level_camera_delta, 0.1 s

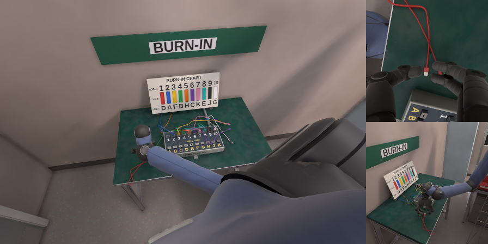R -201 911 478, -3 100 3, -45 -4 89, 20, tips 0 -22 159, 15 21 160, -15 20 160. Base. Head -35 50. Camera 953, 0 77 64, 100 0 0

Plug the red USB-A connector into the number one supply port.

R501516499500501499501t500500500i500499500m500500500 B500500500 E501500
